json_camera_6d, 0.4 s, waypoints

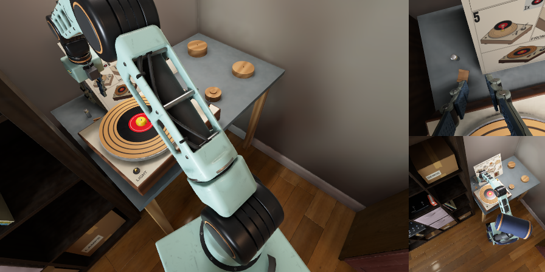R -416 -161 747, -21 45 87, 63 -62 47, 36. Base. Head -29 53. Camera 1441, 0 -60 -80
{"arm": {"position": [-0.416, -0.161, 0.747], "rotation": [-0.750, -0.643, 0.152, 0.628, -0.622, 0.468], "gripper": 0.036}, "base": [0.000, 0.000, 0.000], "head": [-0.512, 0.929]}

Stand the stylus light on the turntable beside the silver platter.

{"arm": {"position": [-0.493, -0.139, 0.787], "rotation": [-0.700, -0.714, -0.015, 0.629, -0.626, 0.461], "gripper": 0.036}, "base": [0.000, 0.000, 0.000], "head": [-0.512, 0.929]}
